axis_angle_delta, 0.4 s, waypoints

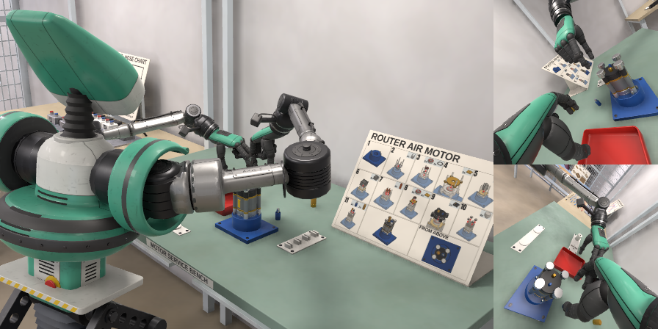R 528 -185 182, -1 -1 -100, 41 91 -1, 28, tips 15 16 125, 15 75 125, 6 43 74, -10 40 66, -22 39 60. L 622 -51 120, 5 -34 -94, -12 93 -34, 68, tips 15 -5 125, 24 -88 125, 6 -88 125, -10 -40 66, -22 -39 60. Base. Camera -747 -883 722, 81 48 -34, 51 -86 1

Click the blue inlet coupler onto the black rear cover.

right position: 2.0 -4.3 -2.0; rotation: -0.09 -0.10 -0.99 2.9; gripper: 1.2; thumb: -0.1 1.0 0.0; index: 0.0 -0.9 0.0; middle: 0.0 0.0 0.0; little: 0.0 0.0 0.0
left position: 0.0 0.0 0.0; gripper: 6.8; thumb: 0.0 0.1 0.0; index: 0.0 0.0 0.0; middle: 0.0 0.0 0.0; ring: 0.0 0.0 0.0; little: 0.0 0.0 0.0
base: 0.0 0.0 0.0
